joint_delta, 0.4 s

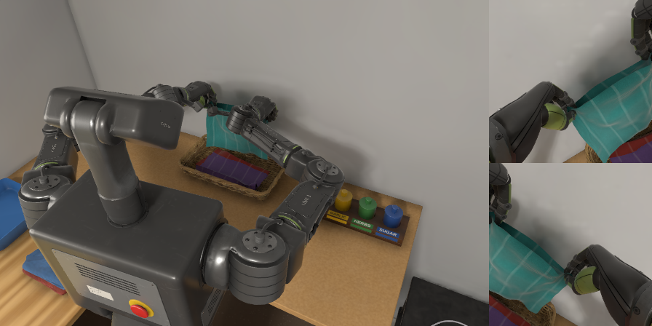R joints 75 12 -77 78 11 -72 74, 679 -3 238, 47 -2 -88, 88 -5 47, 0, tips 16 43 122, 21 56 125, 3 54 125, -13 50 122, -28 53 110. L joints 77 41 -79 81 38 -36 48, 707 191 235, 45 -11 -89, -87 19 -46, 0, tips 16 -45 122, 22 -58 126, 4 -56 124, -12 -52 121, -28 -54 109. Torso joints 455. Base. Camera -302 -354 971, 69 29 -66, 35 -93 -5

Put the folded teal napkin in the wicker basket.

R485480478417462576528500t502515493i499489496m501495497r500500500l500500500 L464454511414450560509500t502485493i499513495m500503499r500500500l500500500
